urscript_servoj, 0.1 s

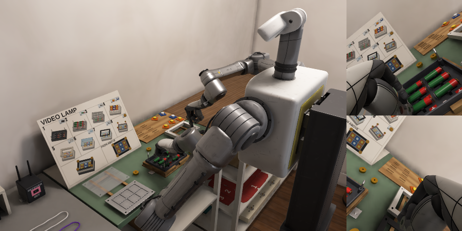R joints 60 61 -65 129 -138 82 -98, 505 -169 118, 0 0 -100, 100 0 0, 0, tips 22 47 87, 19 51 134, 7 47 80, -11 43 71. L joints 23 30 -68 130 -18 -96 75, 481 70 52, 24 -1 -97, -97 0 -24, 3, tips 17 -39 134, 16 -69 136, 7 -47 80, -11 -43 72. Torso joints 796. Base. Camera -246 914 830, 56 -70 -45, -78 -63 1
servoj([1.0425, 1.0694, -1.1309, 2.2572, -2.4116, 1.4356, -1.7126]) # right
rq_move(255) # right
set_thumb([0.022, 0.047, 0.087]) # right
set_index([0.019, 0.051, 0.134]) # right
set_middle([0.007, 0.047, 0.080]) # right
set_ring([-0.011, 0.043, 0.071]) # right
servoj([0.4007, 0.5194, -1.1842, 2.2614, -0.3144, -1.6690, 1.3026]) # left
rq_move(248) # left
set_thumb([0.017, -0.039, 0.134]) # left
set_index([0.016, -0.069, 0.136]) # left
set_middle([0.007, -0.047, 0.080]) # left
set_ring([-0.011, -0.043, 0.072]) # left
set_torso([0.796])
set_base([0.000, 0.000, 0.0000])

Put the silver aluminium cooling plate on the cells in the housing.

set_thumb([0.023, 0.047, 0.086]) # right
set_index([0.018, 0.052, 0.134]) # right
set_middle([0.006, 0.047, 0.081]) # right
servoj([0.4024, 0.5180, -1.1835, 2.2611, -0.3132, -1.6710, 1.3013]) # left
rq_move(241) # left
set_thumb([0.016, -0.037, 0.134]) # left
set_ring([-0.011, -0.043, 0.071]) # left
set_base([0.000, 0.000, 0.0001])
